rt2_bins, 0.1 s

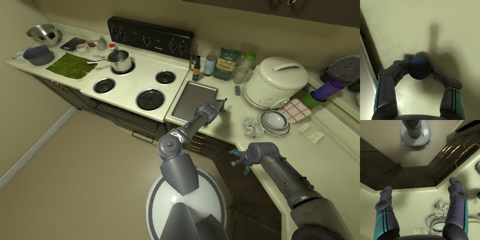R 273 41 224, 0 0 -100, 0 100 0, 83, tips 0 -50 96, 8 49 97, -8 49 97. L 492 395 18, 54 16 -83, 29 -96 0, 27, tips 0 19 96, 8 -20 97, -8 -20 97. Camera 7 60 765, 19 44 -88, 92 -40 0

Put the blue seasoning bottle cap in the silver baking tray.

0 128 128 128 128 128 128 0 128 128 128 128 128 128 128 128 128 124 133 136 128 128 128 217 128 128 128 128 128 128 128 128 128
